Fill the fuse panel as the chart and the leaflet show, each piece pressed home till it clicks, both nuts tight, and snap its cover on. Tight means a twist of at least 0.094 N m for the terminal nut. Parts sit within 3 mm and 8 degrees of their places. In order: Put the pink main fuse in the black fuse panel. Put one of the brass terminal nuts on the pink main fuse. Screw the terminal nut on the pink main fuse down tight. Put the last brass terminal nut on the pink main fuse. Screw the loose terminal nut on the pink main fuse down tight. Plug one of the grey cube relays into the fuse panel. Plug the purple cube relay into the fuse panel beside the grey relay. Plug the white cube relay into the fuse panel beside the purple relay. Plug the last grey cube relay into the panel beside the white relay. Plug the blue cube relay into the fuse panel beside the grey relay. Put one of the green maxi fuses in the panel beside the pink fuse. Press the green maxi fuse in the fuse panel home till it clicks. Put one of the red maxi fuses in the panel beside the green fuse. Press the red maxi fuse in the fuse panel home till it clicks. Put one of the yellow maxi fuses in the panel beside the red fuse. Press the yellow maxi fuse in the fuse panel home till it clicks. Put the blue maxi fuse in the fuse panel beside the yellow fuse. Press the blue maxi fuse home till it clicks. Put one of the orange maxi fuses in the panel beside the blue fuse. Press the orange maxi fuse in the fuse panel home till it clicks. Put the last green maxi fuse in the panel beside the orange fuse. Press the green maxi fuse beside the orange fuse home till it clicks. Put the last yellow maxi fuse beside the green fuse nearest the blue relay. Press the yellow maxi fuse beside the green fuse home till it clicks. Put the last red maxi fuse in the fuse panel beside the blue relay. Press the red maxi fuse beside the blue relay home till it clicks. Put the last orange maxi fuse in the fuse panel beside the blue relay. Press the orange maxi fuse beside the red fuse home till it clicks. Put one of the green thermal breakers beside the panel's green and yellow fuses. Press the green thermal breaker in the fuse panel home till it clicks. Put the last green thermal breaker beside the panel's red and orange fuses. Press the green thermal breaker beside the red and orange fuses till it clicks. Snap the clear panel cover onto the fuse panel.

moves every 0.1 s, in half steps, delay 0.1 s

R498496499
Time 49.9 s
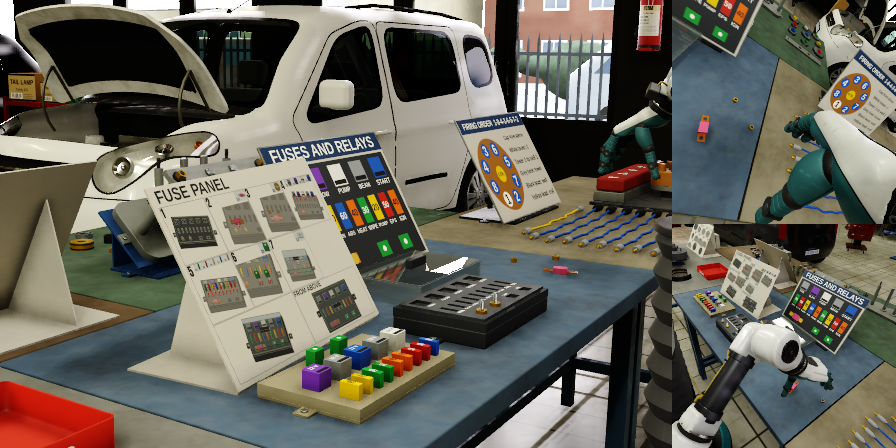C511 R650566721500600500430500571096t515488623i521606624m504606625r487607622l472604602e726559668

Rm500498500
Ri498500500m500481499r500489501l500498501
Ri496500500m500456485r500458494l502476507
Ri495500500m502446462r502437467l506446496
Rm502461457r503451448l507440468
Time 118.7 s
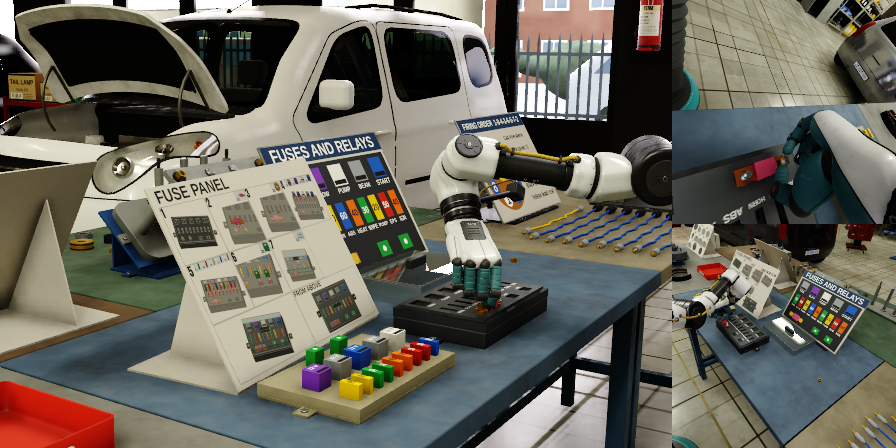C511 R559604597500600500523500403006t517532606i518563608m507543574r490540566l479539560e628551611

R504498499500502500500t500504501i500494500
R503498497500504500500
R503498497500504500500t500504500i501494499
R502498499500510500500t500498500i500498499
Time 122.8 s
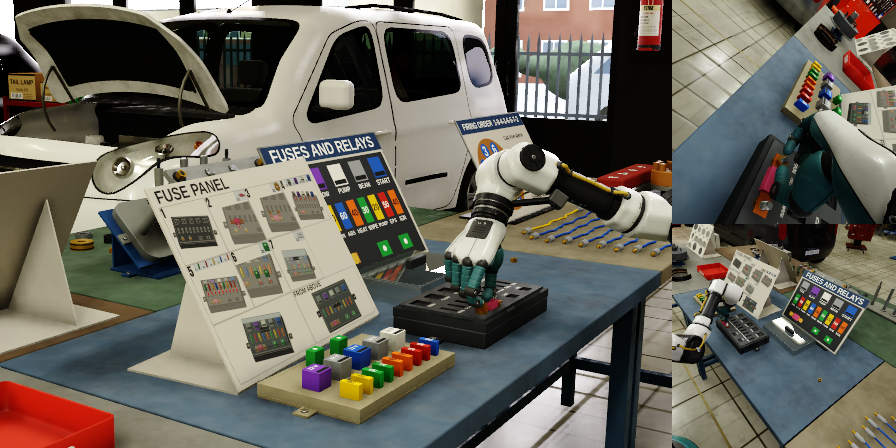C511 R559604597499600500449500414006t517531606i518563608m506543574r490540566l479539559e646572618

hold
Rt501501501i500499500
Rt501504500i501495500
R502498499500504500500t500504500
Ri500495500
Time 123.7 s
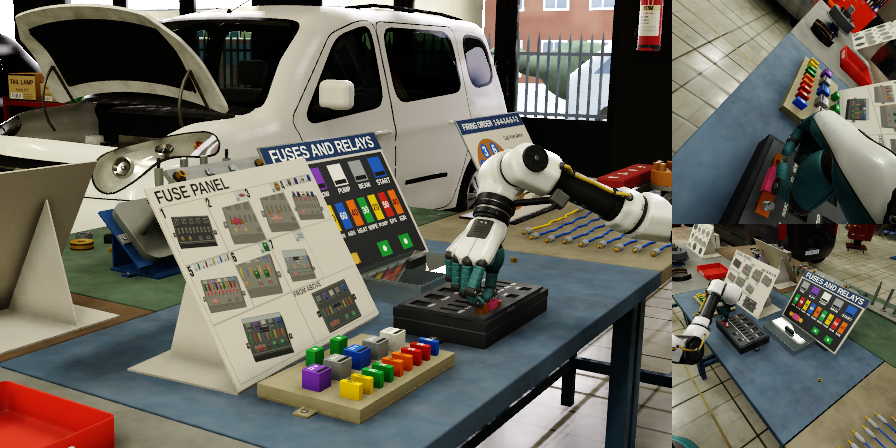C511 R559604597500600501444500417001t517535606i518560608m506543574r490540566l479539560e647573618

R504498501500560500500t502516491i504482489m500500497r500500497l501501497
R504498499500562500500t502517490i504481488m500500497r500500497l501501497
R506498498500562500500m500500497r500500497
R506498498500562500500m500500497r500500497l500500498
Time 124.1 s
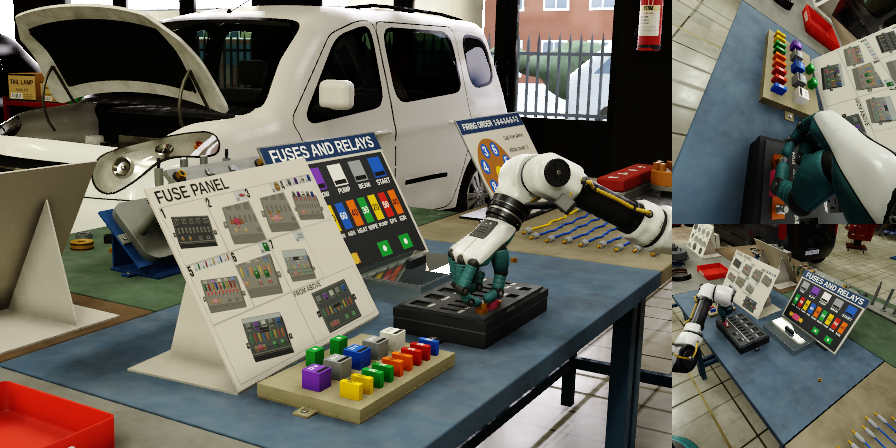C511 R559604597500600500413500450001t519535606i518559608m507543570r490540562l479540555e655580612

R506498498500560500500m500500497r500500497l500500498
R506498498500562500500
R504498499500562500500m500500497r500501498l500501498
R504498499502562499500
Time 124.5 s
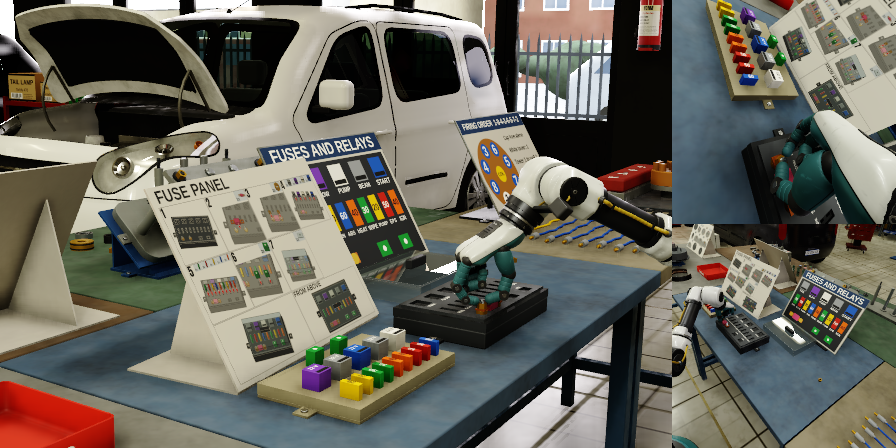C511 R559604597500600499400500491001t518535606i518559608m507543566r490540558l479540553e658582603

R504498499502562499500
R504500499500562500500m500501498r499501498l500501499
R504500499500560500500
R504500499500552500500
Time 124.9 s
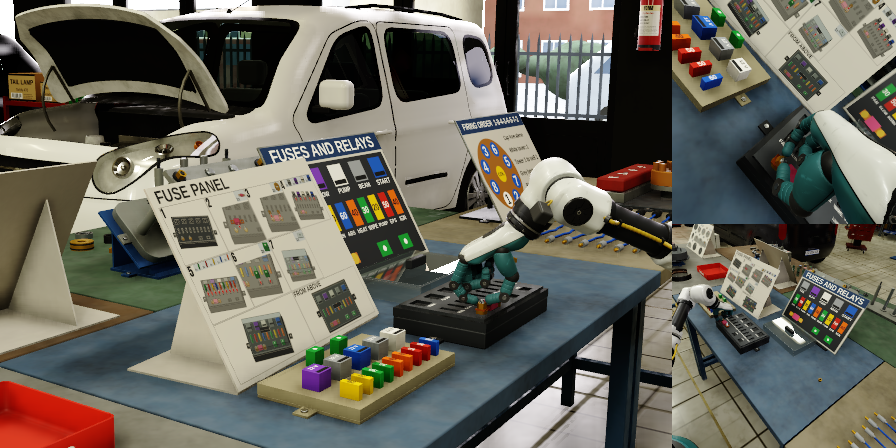C511 R559604597499600500406500533002t516535606i519559608m507544563r490542557l478542551e658581593

R504500499502536499500
R504500499502524499500
R503500497500520500500
R503500497499520498500
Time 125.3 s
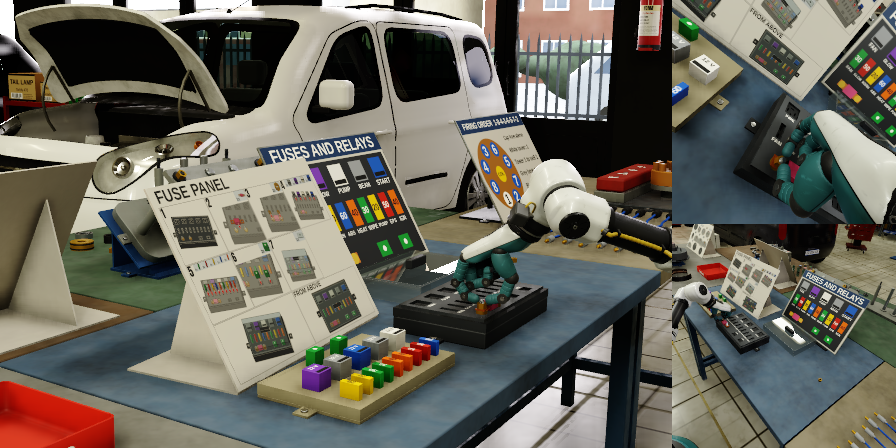C511 R560604598499600500416499555002t516534606i519558608m507545563r490542556l478542551e657579590

R503500497499520498500t505519489i504483489m500501500r500501500
R503500497500530500500
R503500495500544500500
R501500496500540500500
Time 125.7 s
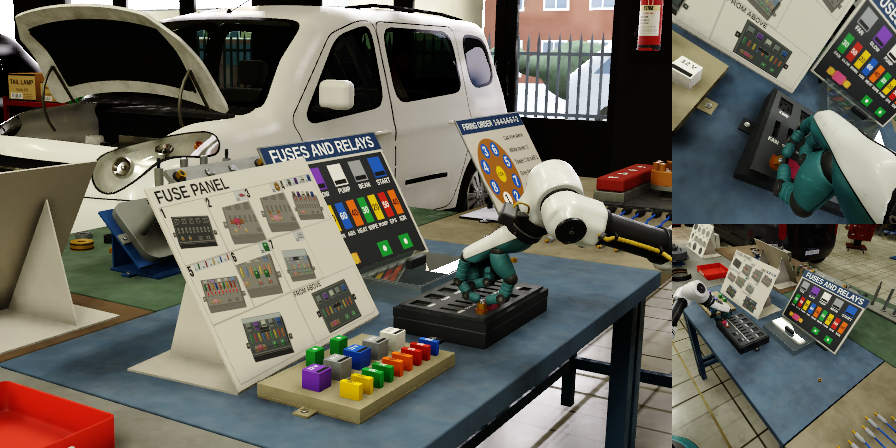C511 R560604598499600500428499570001t515535606i518558608m507545563r490543556l478542551e654577587

R501500496500522500500
hold
hold
R501498496499498498500t505513492i503488493
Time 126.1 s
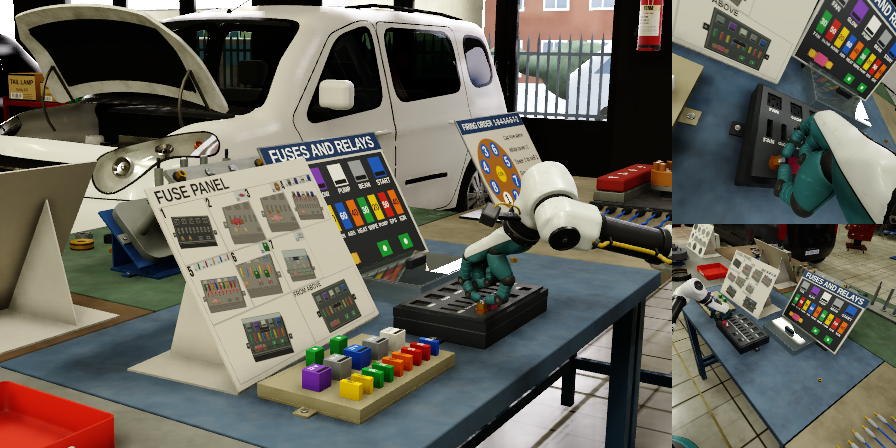C511 R560604598499600501439499579001t515535606i518558608m507545563r490543556l478542551e653576586

R501496496499488498500t502504498i501496498
R498492494498452501500t499499500i498501500
R496488495498414501500t498496501i496504500
R499488498500394500500t499496500
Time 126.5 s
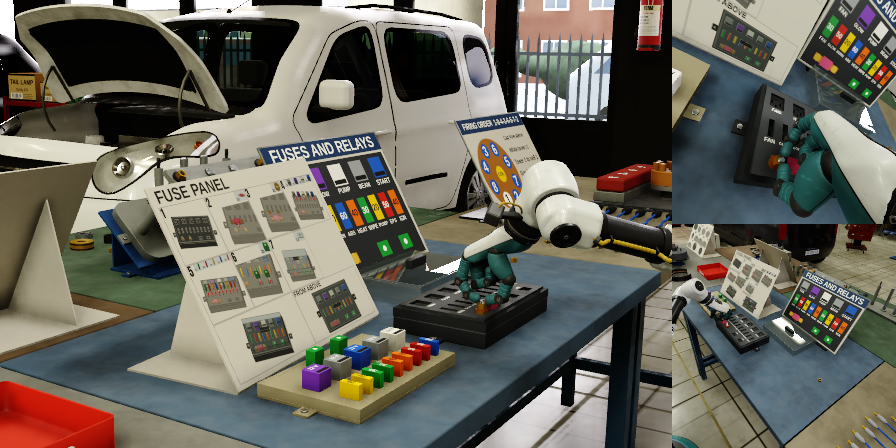C511 R560604597500600500424500565002t515535606i519558608m507545563r490543556l478542551e656579590

R502490499501392502500t500498500i499503500m500499502r500499501l500499501
R502494499501390502500t502500500i500502500m500499505r500499504l500500503
R499494498500388500500m500500506l500499504
R498494499500390500500t502500500m500500506r500499507l501497504
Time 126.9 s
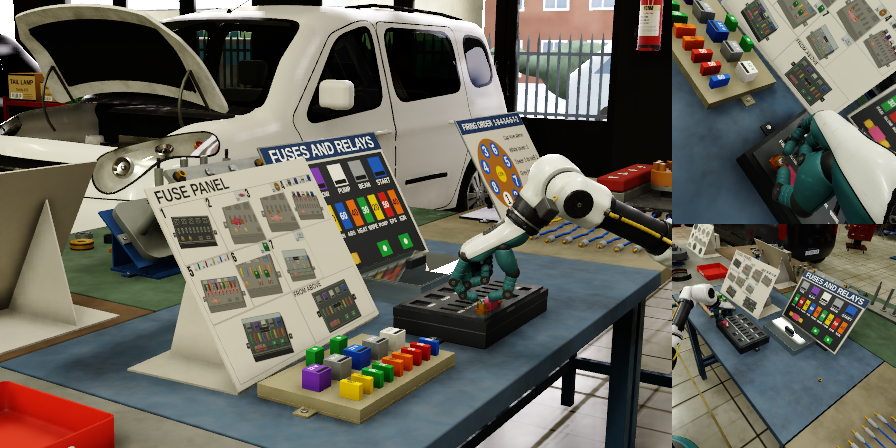C511 R559603597500600501400500494006t515532606i518562608m507544566r490542559l478541553e657581605

R499494496498388501500m500500505r500499505l501498504
R501502498498390501500m500499505r500499504l501499504
R501506498498398501500r500500502l500500502
R501502498498432501500l500500502
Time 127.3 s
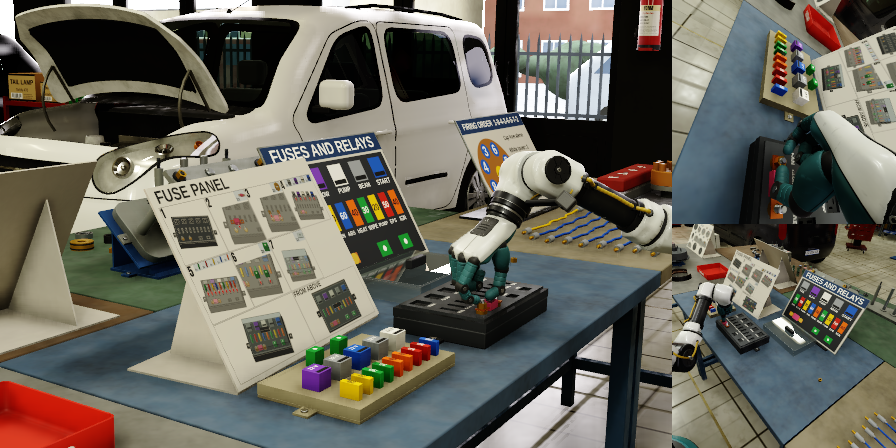C511 R559604597500600501432501427006t517532606i518563608m507544573r490540565l479539558e649574617

Rr500500501
R504498499498494499500t501499501
hold
R502498499
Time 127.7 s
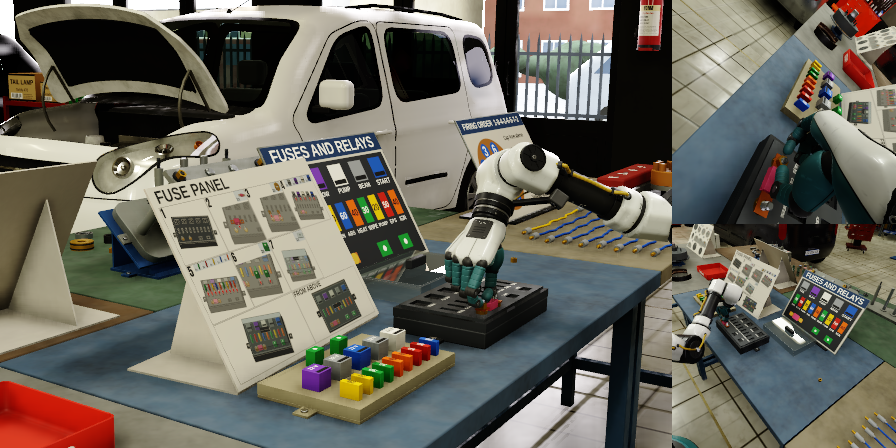C511 R559604597500600500449500414006t517532606i518563608m507544574r490540566l478539560e646572618

hold
Rt500504500i500495500
R502498499501502502500
R502498499501504502500i501495500
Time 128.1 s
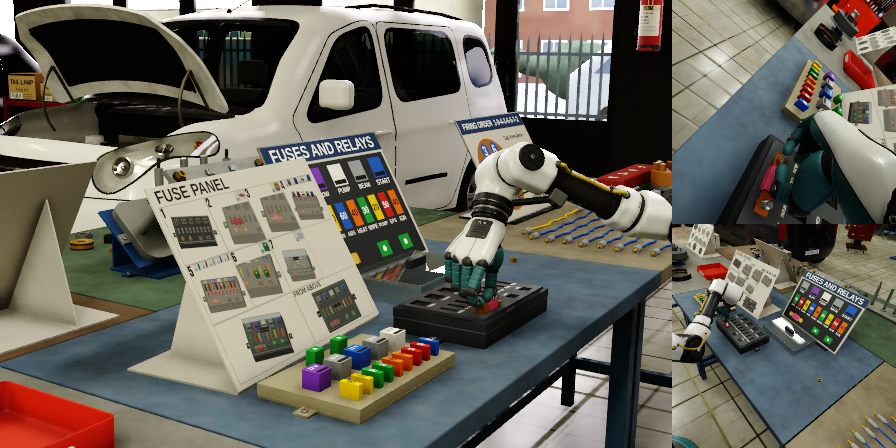C511 R559604597500600500449500414002t518535606i518560608m507544574r490540566l478539560e646572618

R504498499500506500500t500502500i500500499
R504498499500516500500t500501499i501496498
R504498499500536500500t501508495i502489493m500500497r500500497l501500498
R502498499500554500500t502514491i503482489
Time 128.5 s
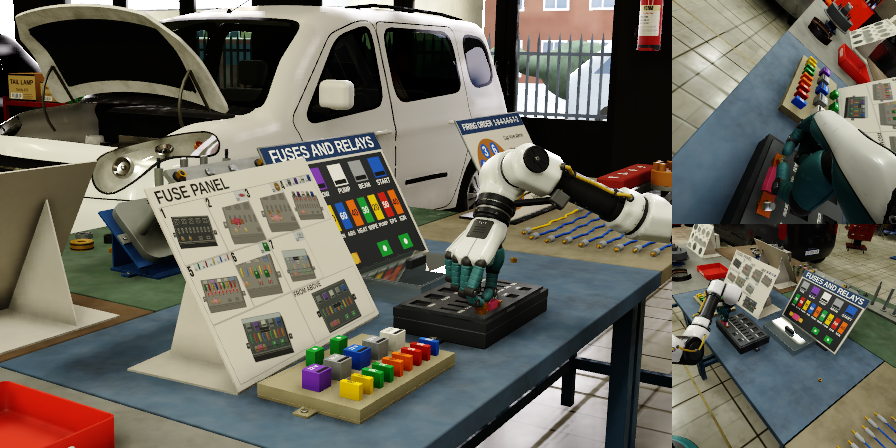C511 R559604597500600500438500421002t517535606i518560608m507544573r490540565l479539559e649574618

R504498501500562500500t503517490i504481488m500500497r500500497l501500497
R504498501500560500500t504518490m500500497r500500497l501500497
R504498501500562500500i503481488m500500497r500500497
R504498501500562500500m500500497r500500497l500500498
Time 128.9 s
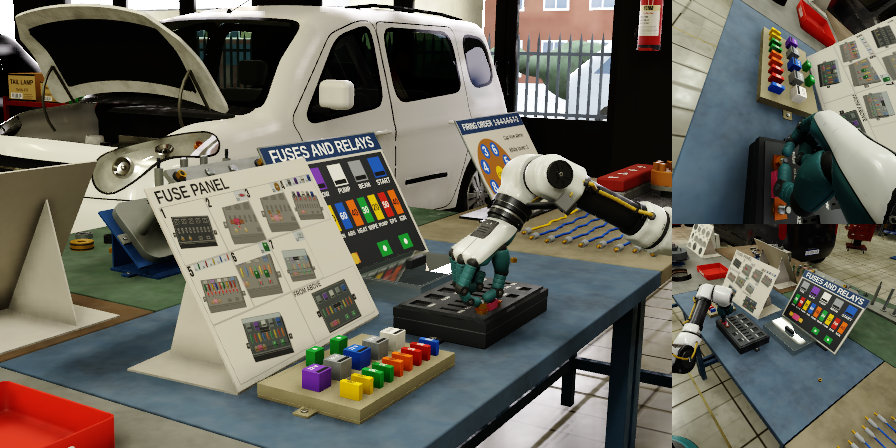C511 R559604597500600500411500454001t515535606i518559608m507544569r490540561l479539556e655579612

R506500498502562499500t505518489m500500497r500500497l500500498
R505500496502560499500
R505500496502560499500i504483489m500500497r500501497l500501498
R507500496500560500500
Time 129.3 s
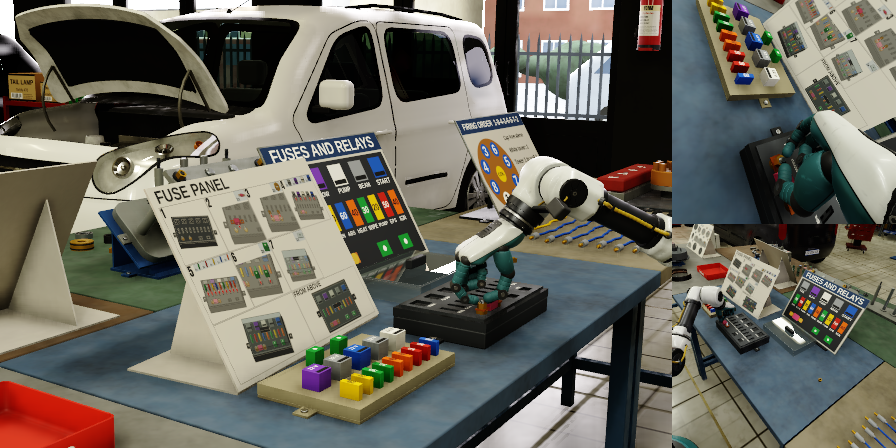C511 R559604598500600500400500495000t514536606i518558608m507544566r490540558l479539553e658582603

R507500496500562500500
R507500494500562500500t507517488m500501498r500501499l500501499
R504500493502562499500
R504498493500560500500
